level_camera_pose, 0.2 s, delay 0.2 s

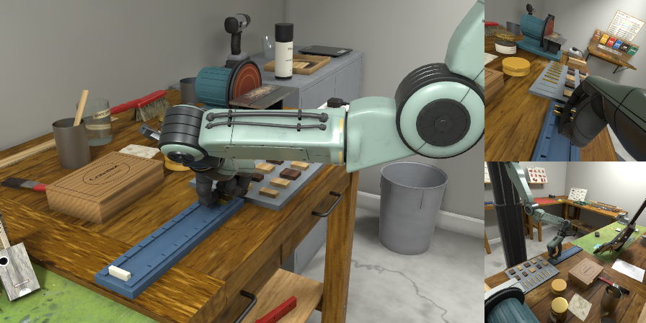R -59 439 797, -16 95 26, 65 -10 76, 0, tips 22 47 129, 25 63 131, 9 55 75, -13 51 68. Base. Camera 463, -1 41 91, 100 2 0
R485610449484595526565490576000t500500500i500500500m500500500r500500500 B500500500

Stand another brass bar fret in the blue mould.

R485610448t501505498i501495497
